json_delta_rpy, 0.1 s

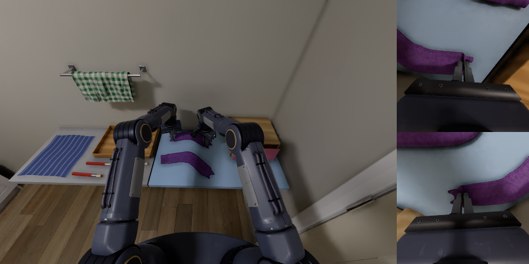R 644 -26 795, 5 -4 -100, 65 76 0, 4. L 683 176 795, 7 2 -100, -28 96 0, 4. Base. Camera 54 3 1483, 70 2 -71, 3 -100 0

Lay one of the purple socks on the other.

{"right": {"position": {"x": -0.7, "y": -0.3, "z": 0.0}, "rotation": {"roll": -0.2, "pitch": 0.0, "yaw": 0.0}, "grip": 0.00}, "left": {"grip": 0.01}}
